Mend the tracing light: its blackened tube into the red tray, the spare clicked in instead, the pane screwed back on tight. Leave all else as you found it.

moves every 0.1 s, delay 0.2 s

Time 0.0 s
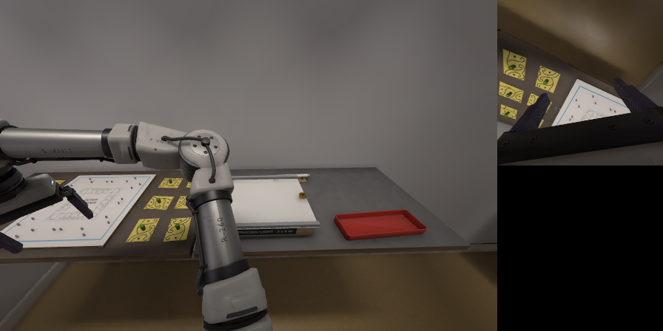C533 R390578308501599512424508435110e476538321

hold
B499498500
B498492500
B495484500
B493475500
B491469499
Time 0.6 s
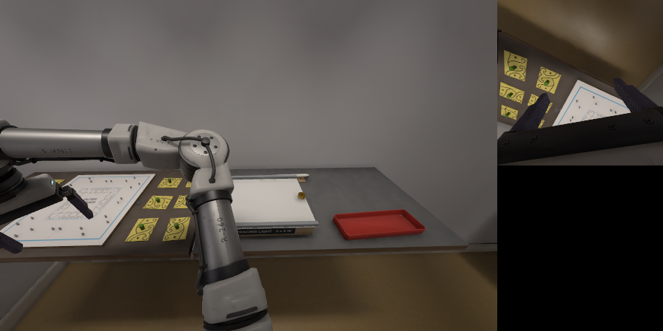C533 R390579308501599512424508435110e475537321

B489464499
B488461499
B488459500
B489461500
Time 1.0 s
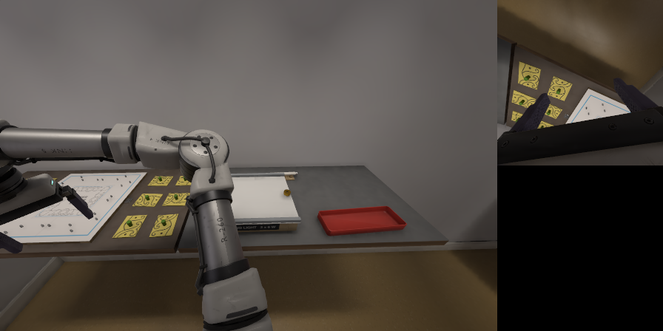C533 R390578308501599512424508435110e476537321

B490464500
B491468499
B492474499
B494482499
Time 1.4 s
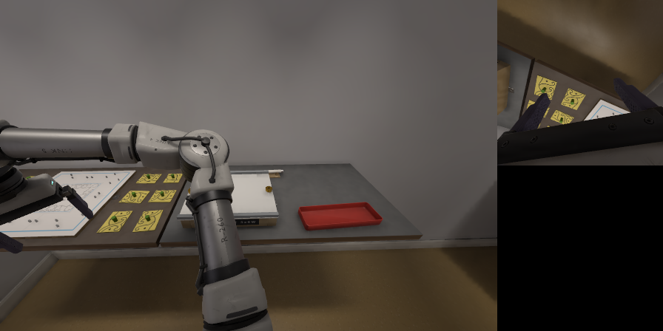C533 R390578308501599512424508435110e476538321

B497490500
hold
hold
hold
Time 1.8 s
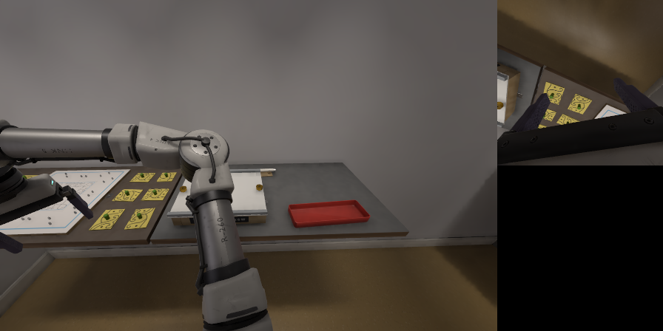C533 R390578308501599512424508435110e476538321

hold
hold
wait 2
R500501500e500497501
Re501495502
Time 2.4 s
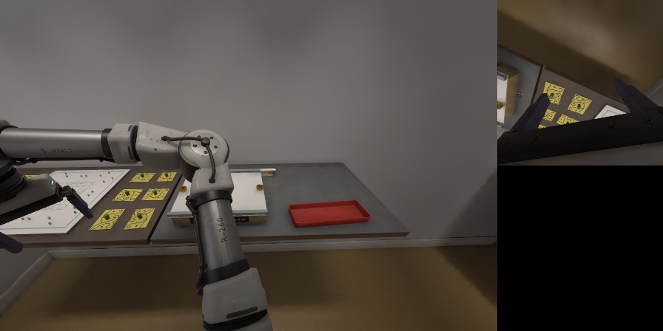C533 R390578308501599512424508435110e476538321

Re501493504
Re501492504
Re501490504
Re501489504
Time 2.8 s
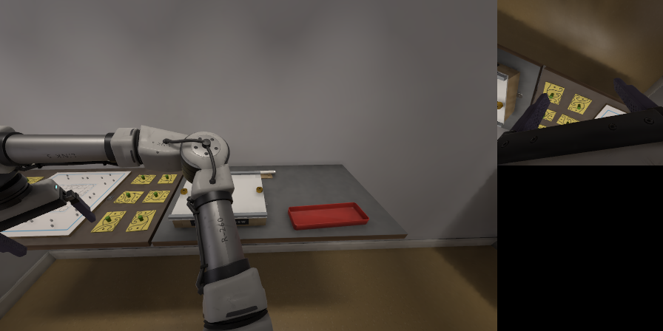C533 R390583308501599512424508435110e476540322

Re501488504
Re500489504
Re500489504
Re500488504
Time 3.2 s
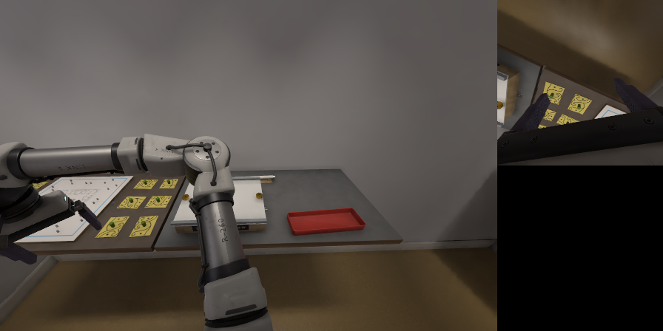C533 R390591308501599512424508435110e476543324

Re500488504
R500500500e500489504
Re500490503
Re500492502
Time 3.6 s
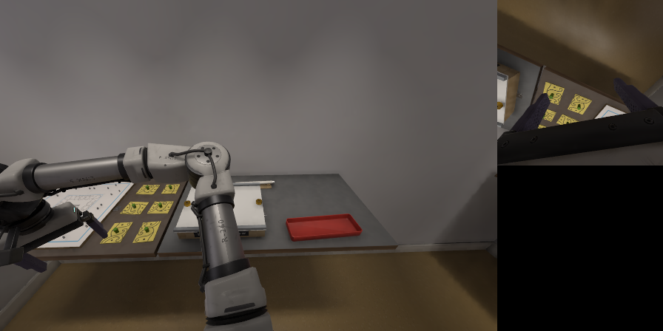C533 R390600308501599512424508435110e476547325

R500500500
R500499500e500497501
hold
hold
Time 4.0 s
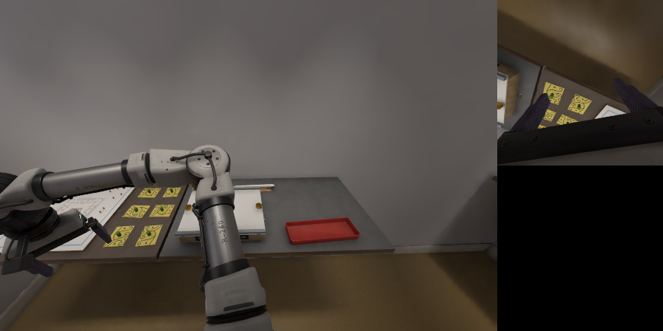C533 R390604308501599512424508435110e476548326

hold
hold
R503500504500503500460
R508501510500506501460
R515502518499512502460
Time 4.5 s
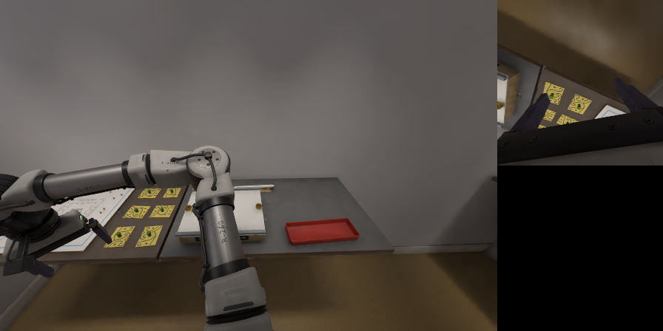C533 R391604309501599512423508436110e477549326

R520503526498517502500
R526504534498522502460
R531504539498525502463
R534505541498527502500
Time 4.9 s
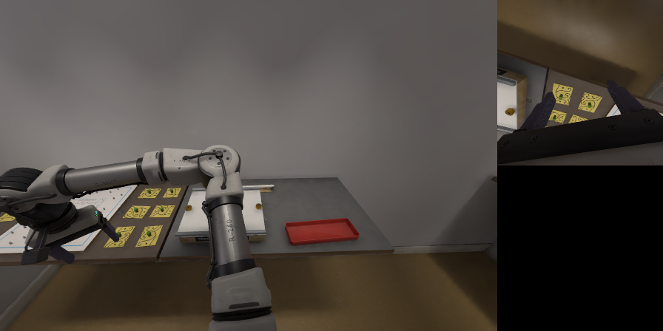C533 R397605317500600510413505451074e487549328

R534505541498528502500
R533505541497528502500
R533505542497527502500
R534505542498527501500
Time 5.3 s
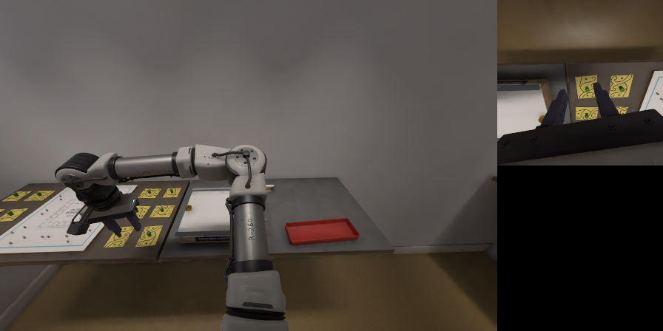C533 R411607333500600507401501488045e502550329

R533505541498527501500
R531505540498526501500
R529505537498525501500
R525504531498521500500e514506499
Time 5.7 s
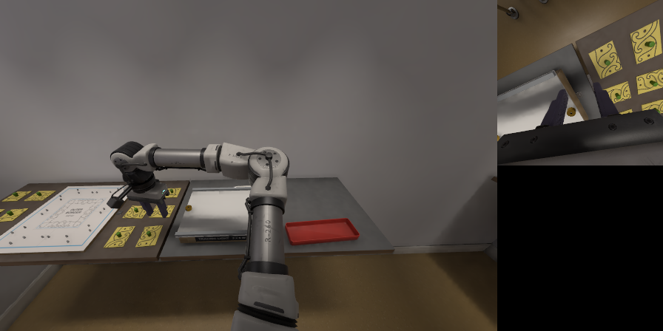C533 R424609350500600503403499526045e513552329

R520502524499516500500
R514502517499511500500
R509501511500507500500
R504501505500504500500
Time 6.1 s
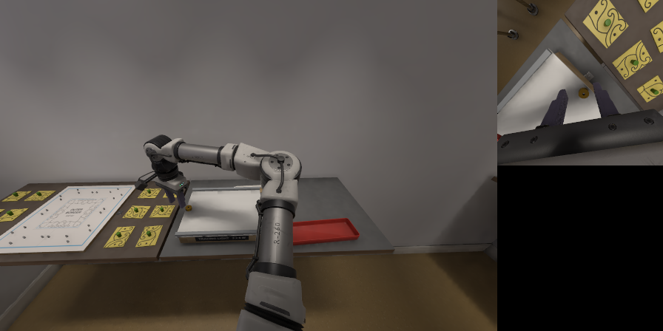C533 R434611362500600500414499552045e518553328

R501500502
hold
hold
hold
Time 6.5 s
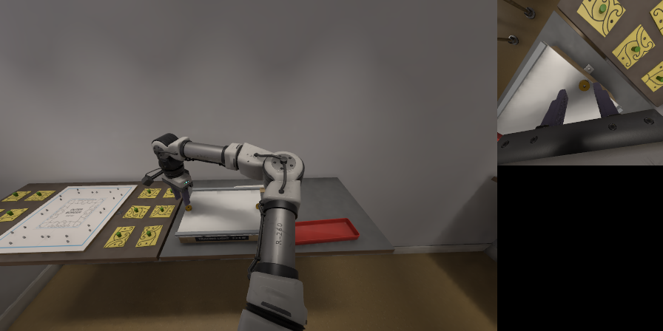C533 R436611364500600500417500556045e519553328

hold
R499500500
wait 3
R501508502500499500500
R501518505500498500500
R502530509500497500500
